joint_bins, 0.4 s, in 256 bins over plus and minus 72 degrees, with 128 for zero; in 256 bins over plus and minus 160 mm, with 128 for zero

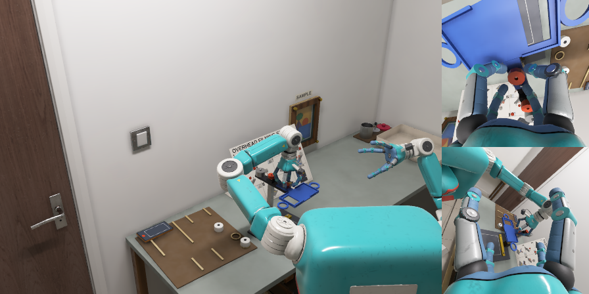R joints 54 33 -2 105 125 -80 58, 391 -106 405, -28 96 -7, 96 28 1, 126, tips 0 -73 123, 72 0 123, 0 72 123, -72 0 123. L joints 93 51 -62 92 -82 103 -140, 494 187 248, 3 2 -100, -93 37 -2, 42, tips 0 28 121, 27 0 122, 0 -28 122, -27 0 122. Torso joints 365. Base. Camera -1064 450 1253, 88 0 -47, -1 -100 -3

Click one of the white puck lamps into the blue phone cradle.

128 128 128 128 128 128 128 255 128 128 128 128 128 128 128 128 128 128 128 128 135 142 123 140 129 117 139 127 128 129 129 129 128 128 128 128 128 128 128 128 128 128 128 128
